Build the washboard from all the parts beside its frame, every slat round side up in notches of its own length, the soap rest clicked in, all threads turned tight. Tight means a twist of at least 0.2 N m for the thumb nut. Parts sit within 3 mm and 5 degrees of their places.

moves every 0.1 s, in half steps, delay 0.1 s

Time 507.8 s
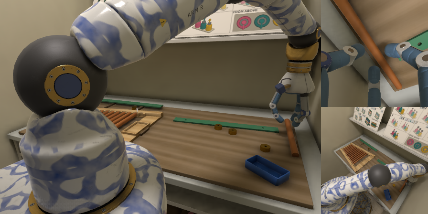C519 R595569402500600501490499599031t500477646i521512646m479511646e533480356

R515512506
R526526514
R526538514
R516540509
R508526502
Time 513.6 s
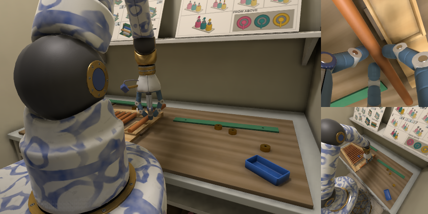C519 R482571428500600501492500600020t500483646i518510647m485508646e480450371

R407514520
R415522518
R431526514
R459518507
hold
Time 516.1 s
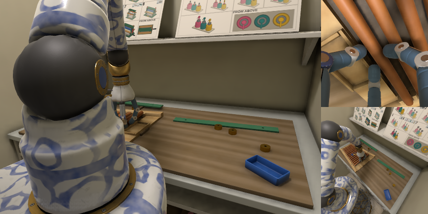C519 R460579433499600500492500600027t500479646i520511646m481510646e469456379

R500498500m499500500
Ri505503501m501499500
hold
R504496497500498500500t500499500m502499499
R519474485500490500500i503502501
R542450468500480500500t500498500i504502501m498502500
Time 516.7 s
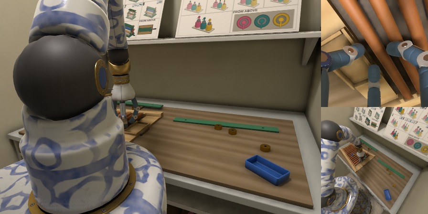C519 R461576432499600500489500599032t500476647i525514648m482510646e470454377

R575448445500468500500t500492500i504502499m492505501
R598464428500456500500t500487500i508505499m487508501
R609478421499452502500t500484500i510506499m484509501
R614484416498450499500i508505499m488507500
R614490416498450499500
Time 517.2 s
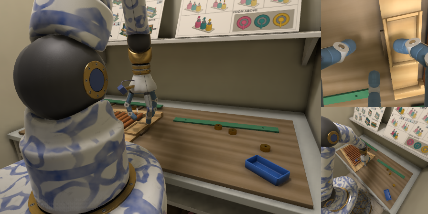C519 R487567414499600501453499588062t500460647i534520647m467519647e484444360

R612496415498448499500
R614500416498448499500
R614500416500448500500
R611502417500450500500
R611506417498450499500
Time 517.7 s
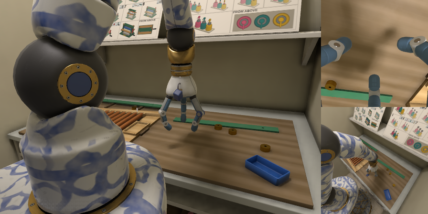C519 R514567394499600501421499561067t500458647i536521646m464521647e495441348

R613510418499450497500
R613512418499450497500
R611516417499448497500
R608522420500450500500
R596532429500458500500
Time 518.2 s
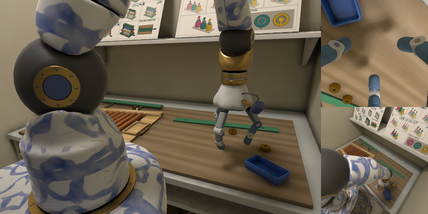C519 R544570373500600500402500519067t500458647i536521646m464521647e509444335

R575536445499466497500
R541524470499480497500
hold
hold
R499500502
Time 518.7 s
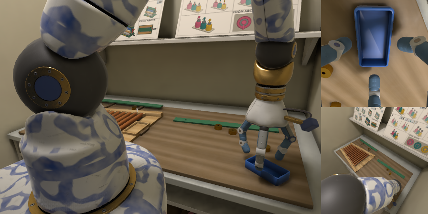C519 R557576363500600500400500498067t500458647i536521646m464521647e520451327

hold
hold
R500516500500502500500
R503530499t500503500i498499500m503499500
R503524499500502500500t500505500i496497500m505498500
Rt500505500
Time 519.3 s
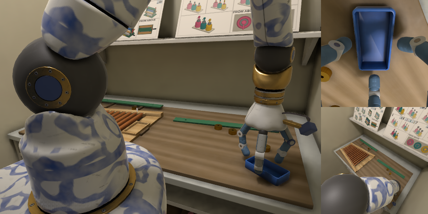C519 R557580363500600500400500499065t500459647i536521646m465520647e523453329

Rt500505500i496497500m504497500
R500500500t500506500i496498500m504497500
Rt500506500i496498500m504497500
Rt500501500i499499500m502499500
Rt500505498i493496498m507496498
Rt500509497i488493496m512493496
Rt500512496i485491495m515492495
hold
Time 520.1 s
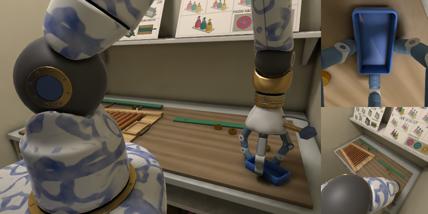C519 R557580363500600500400500500052t500466646i530517646m471517646e523453329

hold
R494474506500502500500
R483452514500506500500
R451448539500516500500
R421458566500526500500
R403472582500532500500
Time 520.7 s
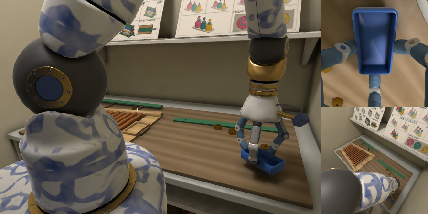C519 R550572369500600500400500508052t500467646i530517646m471517646e513446332

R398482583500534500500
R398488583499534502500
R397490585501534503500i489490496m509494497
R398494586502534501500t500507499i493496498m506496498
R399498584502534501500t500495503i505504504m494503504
